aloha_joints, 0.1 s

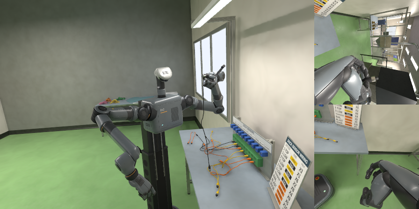R joints 15 106 -40 106 123 -47 -16, 424 -450 193, -38 17 -91, 89 34 -31, 12, tips 18 26 107, 26 66 109, 6 44 75, -13 40 67. L joints 29 63 29 137 127 -61 135, 370 100 714, -21 -92 34, -65 39 65, 1, tips 16 -33 107, 25 -56 110, 6 -44 64, -13 -42 57. Torso joints 811. Base. Camera 1200 -887 849, -79 57 -22, 60 79 -9
[0.505, 1.091, 0.498, 2.398, 2.220, -1.067, 2.358, 0.01, 0.016, -0.033, 0.107, 0.025, -0.056, 0.110, 0.006, -0.044, 0.064, -0.013, -0.042, 0.057, 0.263, 1.847, -0.691, 1.856, 2.149, -0.822, -0.276, 0.13, 0.018, 0.026, 0.107, 0.026, 0.066, 0.109, 0.006, 0.044, 0.075, -0.013, 0.040, 0.067, 0.811, 0.000, 0.000, 0.000]

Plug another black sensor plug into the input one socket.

[0.337, 0.978, 0.673, 2.412, 2.336, -1.232, 2.332, 0.00, 0.019, -0.044, 0.102, 0.024, -0.044, 0.102, 0.006, -0.044, 0.064, -0.013, -0.041, 0.057, 0.262, 1.851, -0.691, 1.860, 2.150, -0.819, -0.275, 0.13, 0.018, 0.026, 0.107, 0.026, 0.067, 0.109, 0.006, 0.044, 0.074, -0.013, 0.040, 0.068, 0.811, 0.000, 0.000, 0.000]
